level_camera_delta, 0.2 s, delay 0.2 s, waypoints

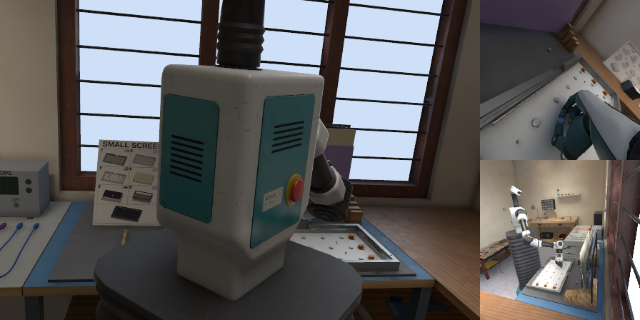R 173 599 1263, 0 100 0, 91 0 43, 3, tips 18 34 106, 18 60 108, 6 45 63, -10 43 56, -22 42 51. Base. Camera 1433, 2 25 97, 100 -8 0

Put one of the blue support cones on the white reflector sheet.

R499500501500500500502t500498500i500502500m500500500r500500500l501499501 B501500500
